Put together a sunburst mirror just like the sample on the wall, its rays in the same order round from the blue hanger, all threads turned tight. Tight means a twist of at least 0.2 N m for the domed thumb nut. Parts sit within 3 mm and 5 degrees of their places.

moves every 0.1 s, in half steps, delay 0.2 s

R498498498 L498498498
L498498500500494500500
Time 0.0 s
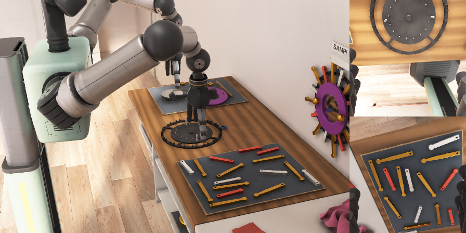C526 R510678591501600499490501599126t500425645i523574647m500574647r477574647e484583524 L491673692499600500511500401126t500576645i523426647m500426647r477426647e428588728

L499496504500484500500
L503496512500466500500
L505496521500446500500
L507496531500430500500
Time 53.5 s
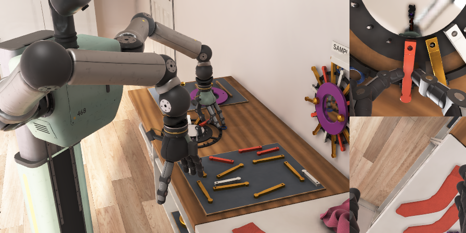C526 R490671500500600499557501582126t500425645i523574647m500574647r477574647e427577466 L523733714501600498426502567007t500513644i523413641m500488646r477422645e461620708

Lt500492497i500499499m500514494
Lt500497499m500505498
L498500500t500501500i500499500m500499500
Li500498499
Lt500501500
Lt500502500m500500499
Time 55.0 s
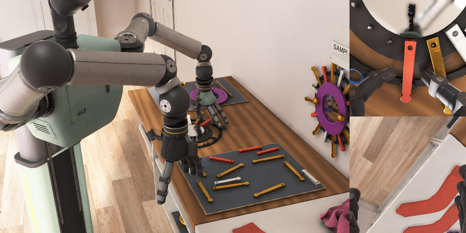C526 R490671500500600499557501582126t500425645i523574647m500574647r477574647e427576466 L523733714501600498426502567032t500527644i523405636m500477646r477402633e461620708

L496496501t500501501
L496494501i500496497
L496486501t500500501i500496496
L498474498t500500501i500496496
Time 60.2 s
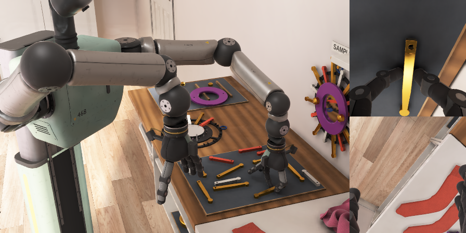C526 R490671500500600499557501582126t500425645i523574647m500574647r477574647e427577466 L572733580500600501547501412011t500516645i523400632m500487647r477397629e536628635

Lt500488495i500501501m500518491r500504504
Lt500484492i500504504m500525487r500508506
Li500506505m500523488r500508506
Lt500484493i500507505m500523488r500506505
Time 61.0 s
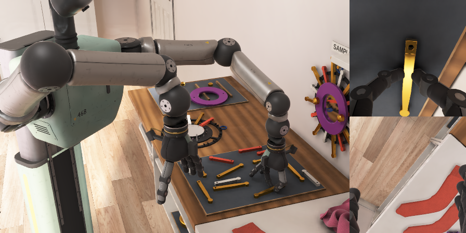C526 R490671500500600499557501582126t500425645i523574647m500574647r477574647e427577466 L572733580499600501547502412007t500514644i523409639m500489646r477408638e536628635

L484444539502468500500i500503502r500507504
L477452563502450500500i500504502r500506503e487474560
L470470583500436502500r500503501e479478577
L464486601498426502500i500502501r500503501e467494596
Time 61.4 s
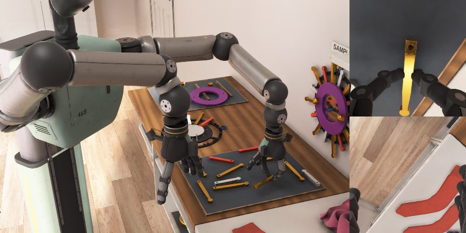C526 R490671500500600499557501582126t500425645i523574647m500574647r477574647e427577466 L570725584500600502558502419007t500514644i523413641m500489646r477414642e535625641

L458494612498420502500i500503501r500503501e454502605
L459498616500420500500
L458498619500420500500
L458498619500420502500i500504501r500502501
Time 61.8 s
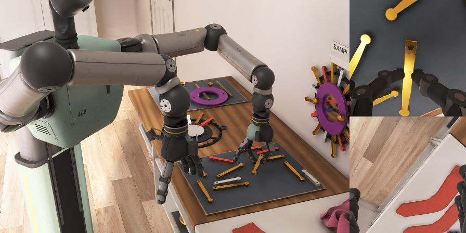C526 R490671500500600499557501582126t500425645i523574647m500574647r477574647e427577466 L563721605498600501592502460007t500514644i523417643m500489646r477419644e528623662

L458498619500420502500
L459498616500422500500
L459498616500422500500
L458498619500420502500
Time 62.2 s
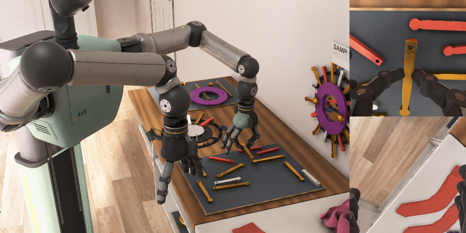C526 R490671500500600499557501582126t500425645i523574647m500574647r477574647e427577466 L553721634498600500596502527007t500514644i523422645m500489646r477422645e512625684

L457498617500420502500
Re502500502 L458500619500420500500e410486547
L458500619500422500500e416472538
L458498621500420500500
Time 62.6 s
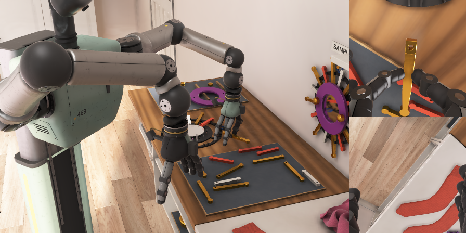C526 R490671500500600499557501582126t500425645i523574647m500574647r477574647e427577466 L545721657499600499570502572007t500514644i523423645m500489646r477422645e491626699

L461496616500422500500
L460498612500422500500e434482517
L461500606500422500500e442480513
L467500590500432500500
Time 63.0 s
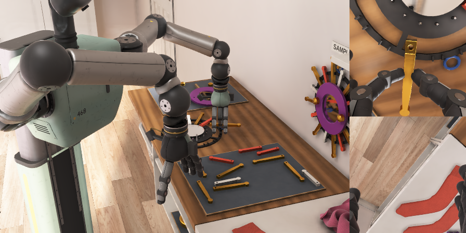C526 R490671500500600499557501582126t500425645i523574647m500574647r477574647e427576466 L536721686500600498509502600007t500514644i523423645m500489646r477422645e473621706

L473504570500444500500
L484518545500462500500
L491530523500480500500
L496528509502492500500
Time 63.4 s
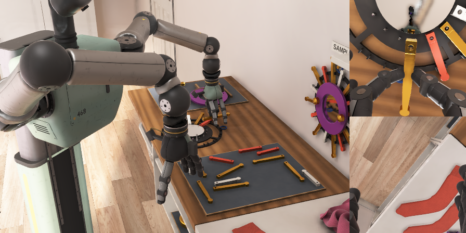C526 R490671500500600499557501582126t500425645i523574647m500574647r477574647e427577466 L529722704501600498462502593007t500514644i523423645m500489646r477422645e463619708

L497522503
hold
L498500498500500498500
L498498498
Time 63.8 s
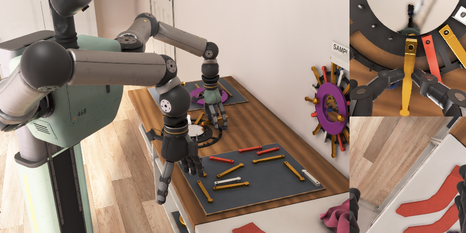C526 R490671500500600499557501582126t500425645i523574647m500574647r477574647e427577466 L529728706501600499457501590007t500514644i523423645m500489646r477422645e464620708

hold
hold
hold
L502502498
L503508497498500502500
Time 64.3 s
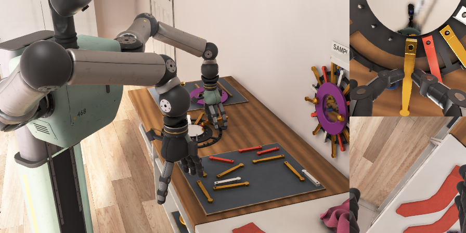C526 R490671500500600499557501582126t500425645i523574647m500574647r477574647e427577466 L529728706501600499457502590007t500514644i523423645m500489646r477422645e463620708

L502510498
L500508498
L498506500e500510502
L498506500
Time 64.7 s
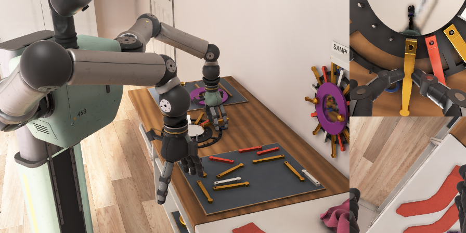C526 R490671500500600499557501582126t500425645i523574647m500574647r477574647e427577466 L530730706500600498457502590007t500514644i523423645m500489646r477422645e466621708

L496506501
L498506498
L498504498
L498502498
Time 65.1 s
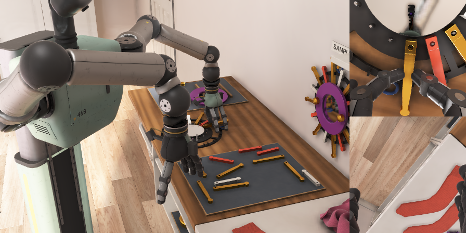C526 R490671500500600499557501582126t500425645i523574647m500574647r477574647e427577466 L530732706500600498457502590007t500514644i523423645m500489646r477422645e466622708

hold
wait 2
Lt500492497m500512495
L498500498t500499500m500501500
Lt500501500m500499500
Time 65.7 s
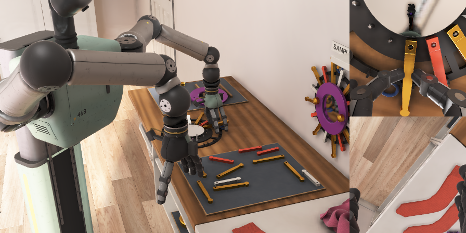C526 R490671500500600499557501582126t500425645i523574647m500574647r477574647e427577466 L530733706500600498457502590007t500514644i523423645m500489646r477422645e466623708

L498496500
Lt500501499m500500499
L498494498t500501500i500498499m500499500r500498499
L496486499t500505500i500495498m500494500r500495498
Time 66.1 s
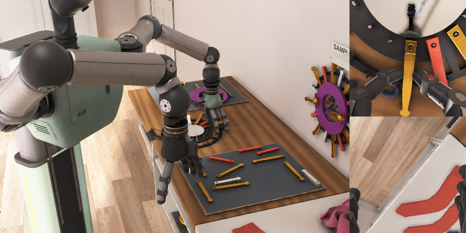C526 R490671500500600499557501582126t500425645i523574647m500574647r477574647e427577466 L530733706500600498457502590011t500516645i523423645m500487646r477422645e466623708

L496474499t500510500i500486493m500490500r500487493
L498460490502502498500t500509500i500486492m500492500r500486492
L497452478t500505500i500484490r500487492
L498462457500502500500i500487491r500488491
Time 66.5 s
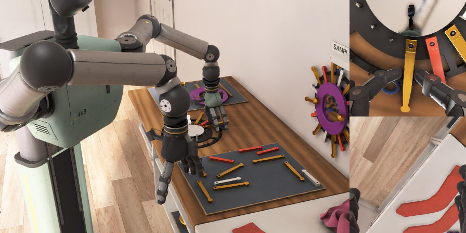C526 R490671500500600499557501582126t500425645i523574647m500574647r477574647e427577466 L530730705500600498457502590019t500519644i523417642m500483646r477417643e465622708

L499476434500504500500i500490493r500490492
L500490410500504500500r500492494e514512499
L500496393500506500500i500498498
L500498385500506500500
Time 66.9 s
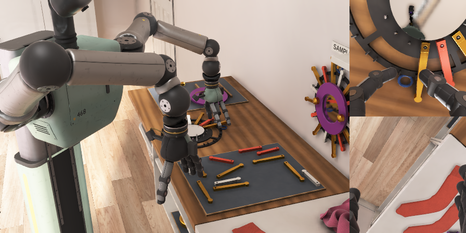C526 R490671500500600499557501582126t500425645i523574647m500574647r477574647e427577466 L530723697501600499459502591029t500524644i523399631m500478646r477402633e463620708

L499498379498506500500
L498498377498506500500i500497498
L501498379500506500500
L499498381500506500500i500498498e582516473
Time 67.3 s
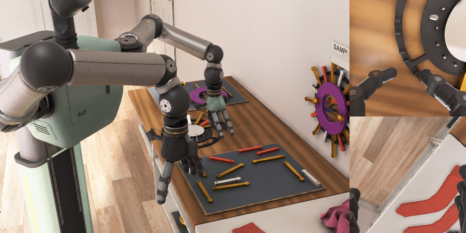C526 R490671500500600499557501582126t500425645i523574647m500574647r477574647e427577466 L530723676501600499462501593029t500525644i523399631m500478646r477397629e471622706

L499498381498506500500
L499496381498506500500
L499496381498506500500
L501498379500506500500
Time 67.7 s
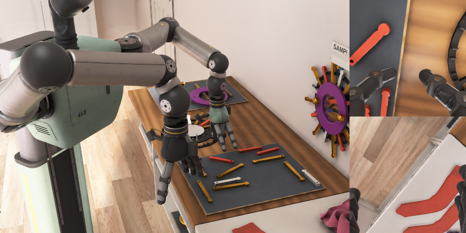C526 R490671500500600499557501582126t500425645i523574647m500574647r477574647e427577466 L531723649501600499466501594029t500525644i523397629m500478646r477397629e488624700

L499500381500506500500
L497500382500506500500e595506413
L499502389500504500500e584502409
L501514405498504500500e567504415
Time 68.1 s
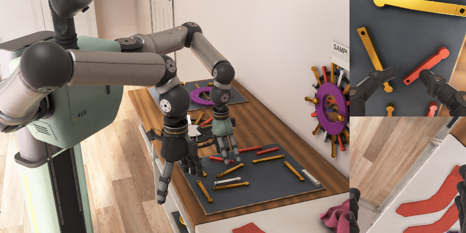C526 R490671500500600499557501582126t500425645i523574647m500574647r477574647e427577466 L532723620501600499471502596029t500525644i523397629m500478646r477397629e510627686

L498526420498506500500e552512422
L499524449
L497518468
L497510488
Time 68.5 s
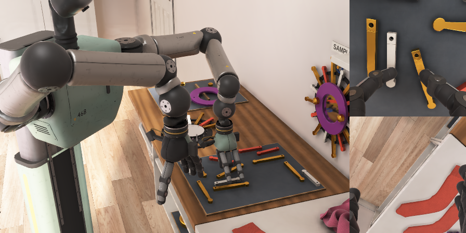C526 R490671499500600499557501582126t500425645i523574647m500574647r477574647e427577466 L532726599501600499475501597029t500525644i523397629m500478646r477397629e525628667

hold
hold
hold
L500498502
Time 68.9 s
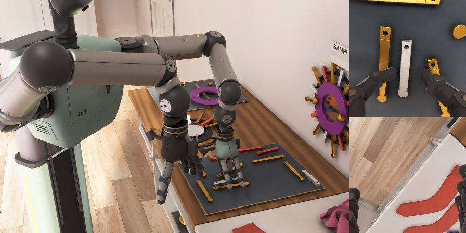C526 R490671500500600499557501582126t500425645i523574647m500574647r477574647e427576466 L532729595501600498475502597029t500525644i523397629m500478646r477397629e527630663

L503500505
L503504503
L500510500
L499508494
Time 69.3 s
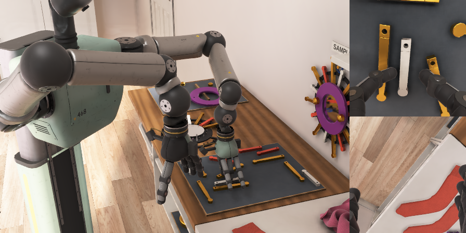C526 R490671500500600499557501582126t500425645i523574647m500574647r477574647e427576466 L532729595501600498475502597029t500525644i523397629m500478646r477397629e527630664

L500502490
L503498485
L502498483
L497498495
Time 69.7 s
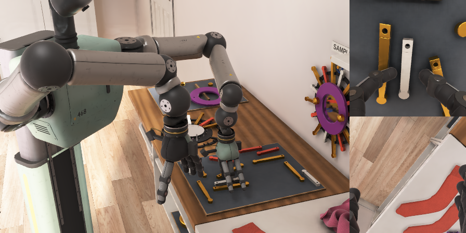C526 R490671500500600499557501582126t500425645i523574647m500574647r477574647e427576466 L533731594501600498475502597029t500525644i523397629m500478646r477397629e527630662

L495500507
L496506511
L497512505
hold
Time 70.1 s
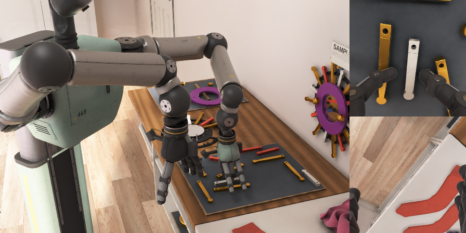C526 R490671500500600499557501582126t500425645i523574647m500574647r477574647e427576466 L533731593501600498475502597029t500525644i523397629m500478646r477397629e528631661

hold
L498500498t500500501
hold
Lm500501501
